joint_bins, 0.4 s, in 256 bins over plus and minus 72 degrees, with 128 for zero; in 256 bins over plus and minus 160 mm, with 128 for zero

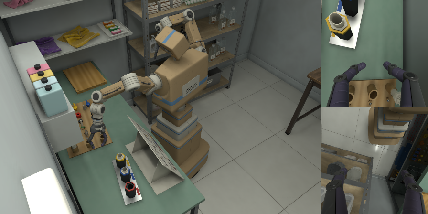R joints 144 18 -97 108 -84 48 90, 314 -146 238, 0 0 -100, 0 100 0, 126, tips 0 -74 146, 0 74 147. L joints 31 140 -70 98 -57 16 -31, 2 752 141, -21 34 -92, 21 93 30, 42, tips 0 30 146, 0 -29 147. Torso joints 348. Base. Camera -976 1237 1400, 50 -53 -68, -73 -68 -1

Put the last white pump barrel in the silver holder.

128 128 128 128 128 128 128 255 128 128 128 128 128 128 91 118 157 137 131 90 104 84 128 128 128 128 128 128 128 128 128 128
